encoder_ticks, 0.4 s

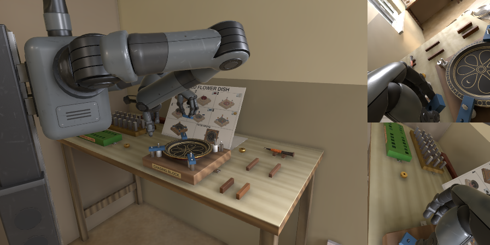R joints 89 45 -105 138 33 -44 68, 328 101 153, 0 0 -100, 37 93 0, 37, tips 17 20 123, 26 73 124, 6 73 125, -13 40 67. L joints 30 59 -29 116 77 -67 -14, 544 162 173, 0 0 -100, -48 88 0, 17, tips 17 -29 123, 25 -65 125, 6 -62 124, -14 -43 56. Torso joints 686. Base. Camera -27 -775 469, 48 82 -29, 85 -52 -4
3057,2561,856,3616,2422,1552,2820,37,17,20,123,26,73,124,6,73,125,-13,40,67,2392,2720,1714,3370,2928,1284,1886,17,17,-29,123,25,-65,125,6,-62,124,-14,-43,56,686,0,0,2048

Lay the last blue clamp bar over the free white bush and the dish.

3056,2561,856,3617,2421,1552,2820,37,17,20,123,26,73,124,6,72,124,-13,40,67,2569,2531,1592,3174,3037,1186,1576,3,18,-43,119,24,-55,122,6,-58,122,-13,-43,56,686,0,0,2048
